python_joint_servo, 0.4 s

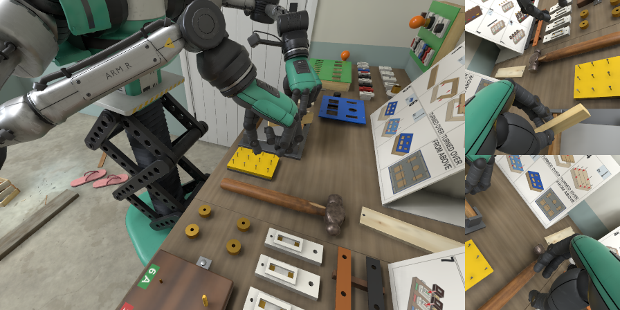R joints 42 62 -32 127 58 -75 27, 466 -192 942, 0 0 -100, 92 39 0, 24, tips 15 27 125, 24 67 126, 6 66 125, -10 40 66, -21 39 60. L joints 84 45 -84 113 71 -53 12, 472 24 901, 1 1 -100, -54 84 0, 5, tips 15 -35 124, 24 -54 126, 6 -55 125, -10 -42 56, -22 -41 51. Torso joints 236. Base. Camera 536 -516 1185, -32 72 -62, 92 39 -2
right.servo_j([0.736, 1.084, -0.560, 2.224, 1.016, -1.305, 0.473])
right.gripper.move(0.024)
right.move_thumb(0.015, 0.027, 0.125)
right.move_index(0.024, 0.067, 0.126)
right.move_middle(0.006, 0.066, 0.125)
right.move_ring(-0.010, 0.040, 0.066)
right.move_little(-0.021, 0.039, 0.060)
left.servo_j([1.465, 0.792, -1.475, 1.964, 1.247, -0.930, 0.208])
left.gripper.move(0.005)
left.move_thumb(0.015, -0.035, 0.124)
left.move_index(0.024, -0.054, 0.126)
left.move_middle(0.006, -0.055, 0.125)
left.move_ring(-0.010, -0.042, 0.056)
left.move_little(-0.022, -0.041, 0.051)
torso.move(0.236)
base.move(0.000, 0.000, 0.000)

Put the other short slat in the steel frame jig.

right.move_thumb(0.015, 0.028, 0.125)
right.move_index(0.024, 0.066, 0.126)
right.move_little(-0.021, 0.039, 0.059)
left.servo_j([1.449, 0.755, -1.451, 1.918, 1.493, -0.945, -0.207])
left.gripper.move(0.000)
left.move_thumb(0.017, -0.056, 0.116)
left.move_index(0.021, -0.043, 0.121)
left.move_middle(0.006, -0.046, 0.120)
left.move_ring(-0.011, -0.042, 0.056)
left.move_little(-0.021, -0.041, 0.052)
